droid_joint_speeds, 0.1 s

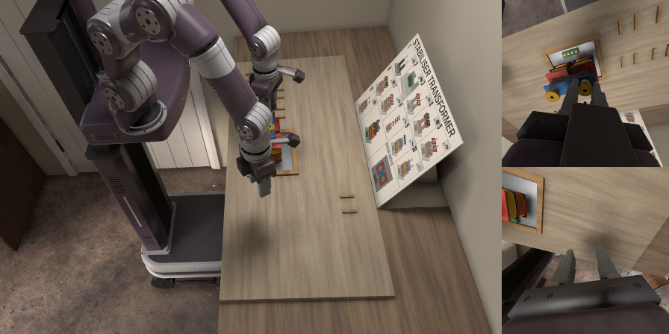R joints 29 12 36 102 0 30 125, 357 -351 170, -1 0 -100, 45 -89 -1, 40. L joints -41 25 34 80 0 41 -166, 385 -89 171, 0 0 -100, 45 89 0, 26. Torso joints 815. Base. Camera 411 -958 1007, -7 62 -78, 100 1 -9

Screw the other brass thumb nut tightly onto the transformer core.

[0.00, 0.00, 0.00, 0.00, 0.00, 0.00, 0.00, 0.58, 0.00, -0.01, 0.01, 0.01, -0.01, -0.01, 0.01, 0.56, 0.000, 0.000, 0.000, 0.00]
